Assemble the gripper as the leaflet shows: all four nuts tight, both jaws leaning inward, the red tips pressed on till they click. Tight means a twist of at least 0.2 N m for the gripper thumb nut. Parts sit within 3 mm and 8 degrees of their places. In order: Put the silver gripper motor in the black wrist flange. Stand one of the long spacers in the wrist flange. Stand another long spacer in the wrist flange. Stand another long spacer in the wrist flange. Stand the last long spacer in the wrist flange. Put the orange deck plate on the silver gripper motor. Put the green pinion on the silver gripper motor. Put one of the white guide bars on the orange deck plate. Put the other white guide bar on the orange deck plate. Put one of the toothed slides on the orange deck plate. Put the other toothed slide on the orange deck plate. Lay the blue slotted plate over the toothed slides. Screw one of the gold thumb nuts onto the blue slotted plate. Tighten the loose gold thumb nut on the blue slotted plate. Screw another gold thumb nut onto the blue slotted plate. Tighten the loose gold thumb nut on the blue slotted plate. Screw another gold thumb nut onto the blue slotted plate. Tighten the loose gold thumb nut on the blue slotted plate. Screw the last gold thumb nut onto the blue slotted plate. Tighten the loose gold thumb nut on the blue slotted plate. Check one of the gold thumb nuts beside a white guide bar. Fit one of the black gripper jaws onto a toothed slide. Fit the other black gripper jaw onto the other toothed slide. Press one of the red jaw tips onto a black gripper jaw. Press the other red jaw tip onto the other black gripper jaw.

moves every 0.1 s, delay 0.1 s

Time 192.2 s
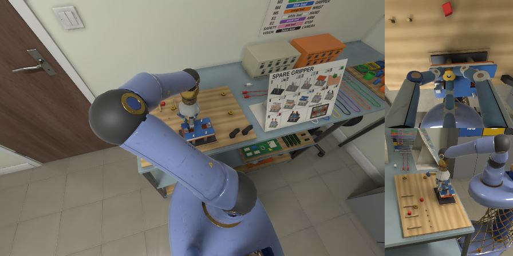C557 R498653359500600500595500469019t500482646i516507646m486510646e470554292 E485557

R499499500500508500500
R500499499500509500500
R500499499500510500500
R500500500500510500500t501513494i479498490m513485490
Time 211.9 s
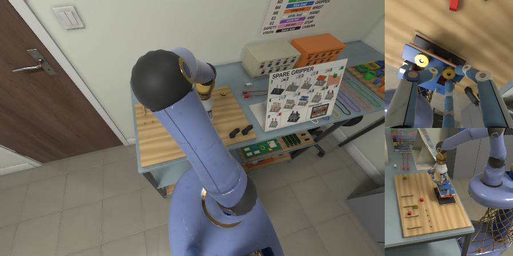C557 R512651364501600500589500545028t500478646i519511647m481511646e494539301 E485557

R501499500500445500500
R500500500500445500500
R500500500500446500500
R500499500500444500500
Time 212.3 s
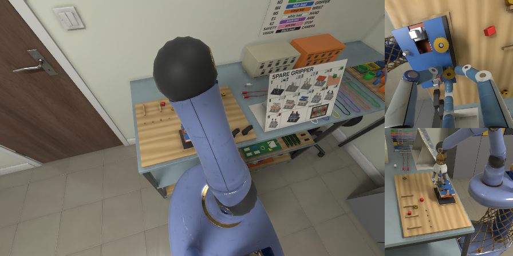C557 R512651364501600500526500596028t500478646i519511647m481511646e502536302 E485557

R500499500500445500500e514497501
R500500500500445500500
R500500500499445500500
R500499500499445500500
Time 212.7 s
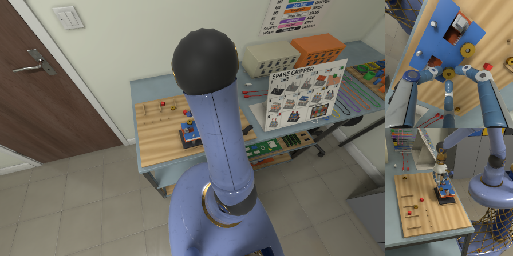C557 R512651364501600500445500584028t500478646i519511647m481511646e509534303 E485557

R500500500500445500500
R500500500500445500500
R500500500500445500500
R500500500500446500500e507499501
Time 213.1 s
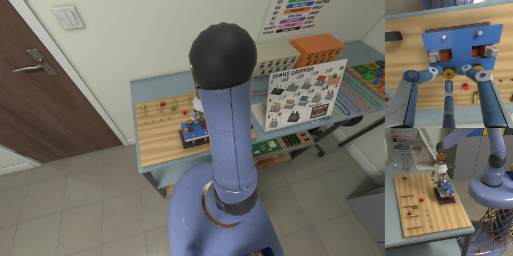C557 R512651364500600500401500514028t500478646i519511647m481511646e514533303 E485557

R500500500500446500500
R500500500500446500500
R500502500500454500500
R500504500500465500500
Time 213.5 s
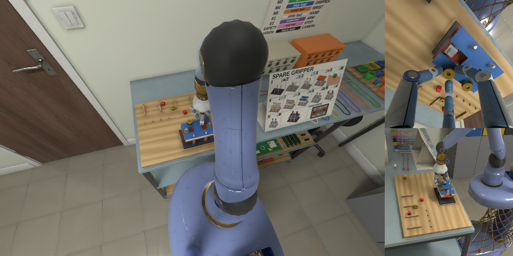C557 R512651364500600500421500438028t500478646i519511647m481511646e517533304 E485557

R500504500500481500500
R500501500500494500500
hold
R500500500
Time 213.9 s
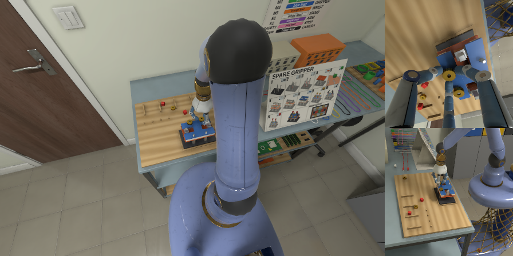C557 R512652364500600500439500420028t500478646i519511647m481511646e518533305 E485557

Rt500502500i497499500m502499500
Rt500504500i495498500m504498500
Rt500504500i495497500m504498500
Rt500504500i499499500m504498500
Rt500501500i498498499m501499500
